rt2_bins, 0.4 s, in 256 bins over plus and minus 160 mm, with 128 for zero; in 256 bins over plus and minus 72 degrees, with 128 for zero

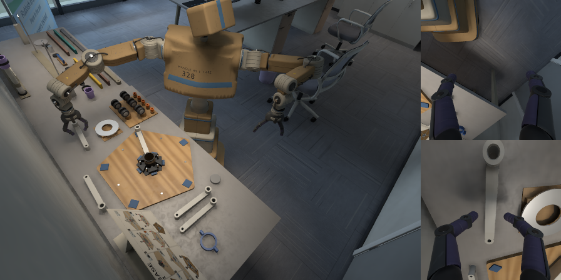R 359 -639 59, 0 0 -100, -67 74 0, 48, tips 0 -32 146, 0 32 147. L 300 403 183, 0 0 -100, 0 100 0, 126, tips 0 75 146, 0 -74 147. Base. Camera 1153 83 1067, -64 1 -76, -9 99 9

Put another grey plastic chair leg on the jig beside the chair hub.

0 128 127 110 128 128 128 187 128 132 128 128 124 128 128 128 128 128 128 128 0 128 128 128 128 128 128 128 128 128
